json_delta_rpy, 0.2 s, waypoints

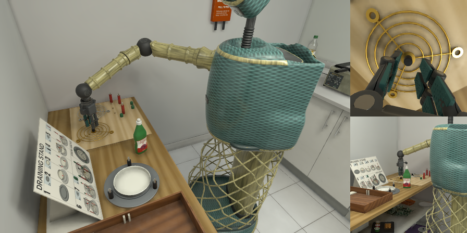R 875 -168 72, -1 0 -100, -86 50 0, 37. Base. Camera 443 948 845, -7 -84 -55, -100 7 2

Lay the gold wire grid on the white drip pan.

{"arm": {"position": {"x": 0.0, "y": 0.0, "z": -34.0}, "rotation": {"roll": 0.0, "pitch": -0.1, "yaw": 0.0}}, "base": {"forward": 0.0, "left": 0.0, "turn_left": -0.1}}
